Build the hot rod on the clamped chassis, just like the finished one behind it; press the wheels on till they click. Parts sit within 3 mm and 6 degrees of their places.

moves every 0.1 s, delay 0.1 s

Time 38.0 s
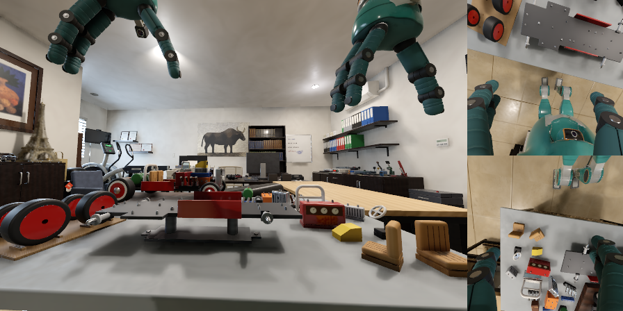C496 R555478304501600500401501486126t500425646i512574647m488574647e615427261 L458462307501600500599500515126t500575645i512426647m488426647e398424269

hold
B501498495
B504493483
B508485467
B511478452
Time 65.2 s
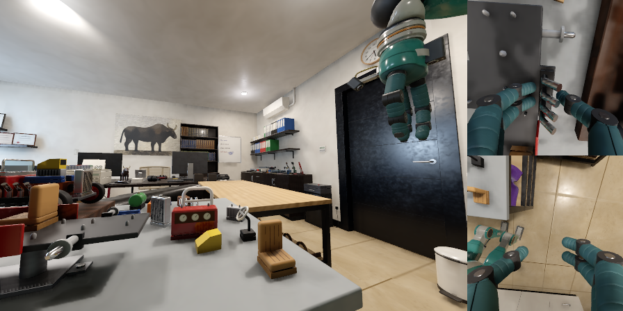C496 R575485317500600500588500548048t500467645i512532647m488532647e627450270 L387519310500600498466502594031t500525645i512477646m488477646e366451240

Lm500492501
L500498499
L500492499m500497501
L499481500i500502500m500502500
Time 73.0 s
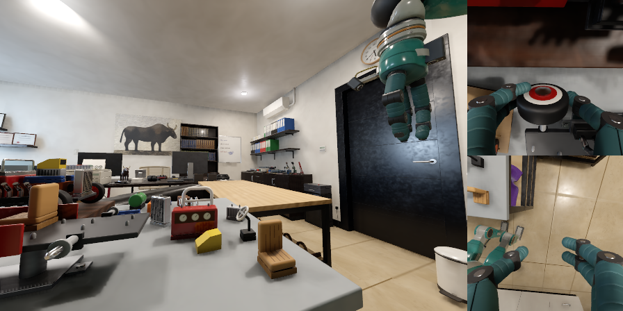C497 R575485317500600500588500548048t500467645i512532647m488532647e627450269 L365524314502600496596499529054t500537644i512472645m488459646e365456243

L504500489i500515497
L504500488
L504500487
L505500485i500521494m500534492
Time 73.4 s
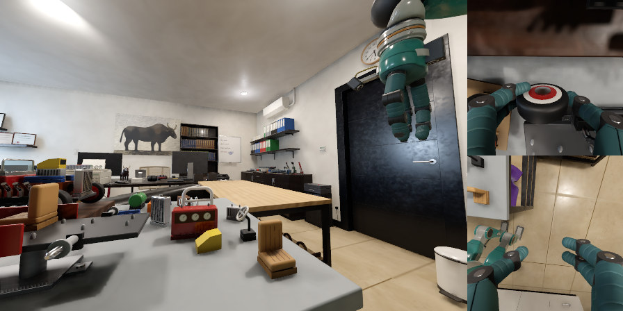C497 R575485317500600500588500548048t500467645i512532647m488532647e627450269 L366524311502600498596499529054t500537644i512472646m488458647e364455238

L505500485
L505500486497499499500
L501498497500500500500
L501498497
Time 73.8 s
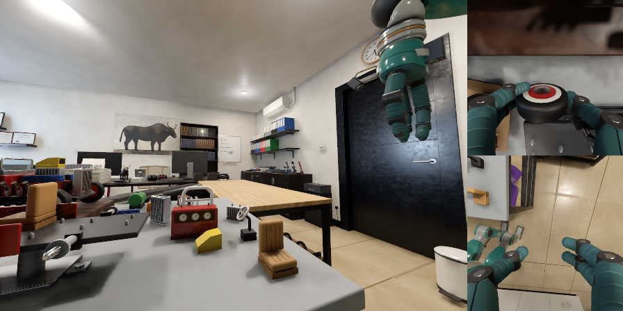C497 R575485317500600499588500548048t500467645i512532647m488532647e628450269 L367523310501600499596499528054t500536644i512471646m488458647e364455236

hold
hold
hold
L501498496
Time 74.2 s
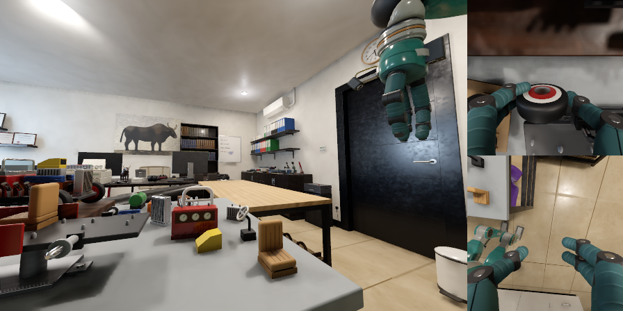C497 R575485317500600500588500548048t500467645i512532647m488532647e627450269 L366524311501600499596499528054t500536644i512472646m488458647e364455237

L501499497
L500499498
L500499499
L500500500
hold
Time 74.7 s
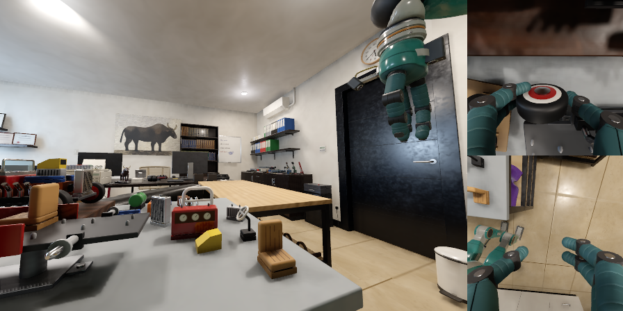C497 R575485317500600500588500548048t500467645i512532647m488532647e627450269 L366524311501600499596499528054t500536644i512472646m488458647e364455237

L499500503
L498500506
L497500507i500516495m500536492
hold
